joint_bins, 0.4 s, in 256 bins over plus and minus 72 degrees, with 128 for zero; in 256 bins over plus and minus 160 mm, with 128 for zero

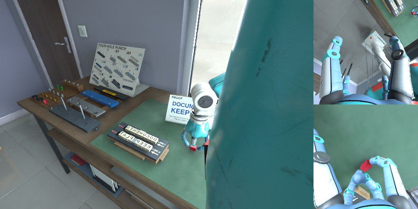R joints -17 66 -29 105 50 -56 -68, 189 -479 41, 0 1 -100, -6 100 1, 73, tips 0 -104 100, 21 0 123, 0 -17 79, -22 0 123. L joints 103 16 -68 89 -77 95 4, 348 -67 477, 0 0 -100, 0 -100 0, 126, tips 0 73 123, 73 0 123, 0 -73 123, -73 0 123. Torso joints 649. Base. Head -60 32. Camera 120 -78 465, 42 -73 -53, -87 -50 0

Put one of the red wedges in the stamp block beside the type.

128 128 128 128 128 128 128 147 128 128 128 125 128 129 128 128 128 130 128 129 128 128 128 128 128 128 128 255 128 128 128 128 128 128 128 128 128 128 128 128 128 128 128 128 128 128
